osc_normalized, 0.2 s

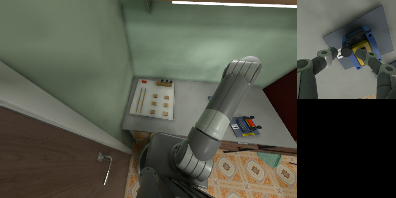R 657 -350 112, 0 -1 -100, -32 -95 1, 37, tips 0 -31 176, 30 126 155, 0 29 178, -30 127 155. Base. Camera 7 173 835, 52 13 -85, 24 -97 0

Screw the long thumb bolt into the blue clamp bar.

[0.000, 0.000, 0.000, 0.011, 0.003, 0.671, 0.52, 0.000, 0.000, 0.000, 0.000, 0.000, 0.000, 0.000, 0.000, 0.000, 0.000, 0.000, 0.000, 0.000, 0.000, 0.000]
